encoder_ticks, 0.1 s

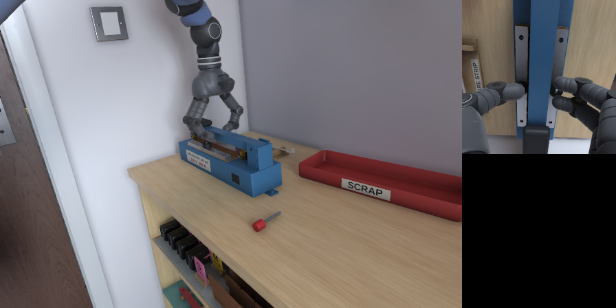R joints 127 9 -119 101 -61 32 4, 717 89 101, -1 0 -100, -100 6 1, 40, tips 0 -32 158, 15 30 160, -15 31 160. Torso joints 457. Camera 263 -570 339, 56 75 -35, 77 -62 -10
3492,2145,696,3193,1354,2411,2096,40,0,-32,158,15,30,160,-15,31,160,457

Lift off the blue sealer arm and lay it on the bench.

3489,2145,696,3195,1355,2406,2099,40,0,-32,158,15,30,160,-15,31,160,457
